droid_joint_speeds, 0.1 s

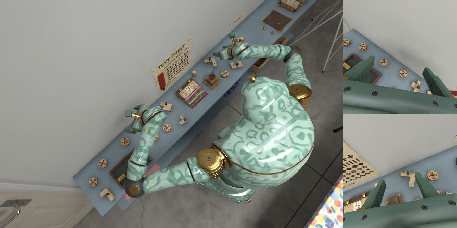R joints 73 53 -57 125 72 -104 -85, 567 -241 223, 74 -2 -67, -3 -100 0, 67. L joints 84 75 -51 134 107 -137 -49, 468 406 308, 59 42 -69, 59 -81 1, 110. Torso joints 280. Base. Camera 29 382 1182, 36 -15 -92, -57 -82 -9

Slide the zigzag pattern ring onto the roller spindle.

[-0.41, 0.19, -0.08, -0.20, -0.72, 0.32, 0.20, 0.39, -0.01, 0.00, 0.01, -0.01, -0.02, 0.02, -0.02, 0.00, 0.000, 0.000, 0.000, 0.00]
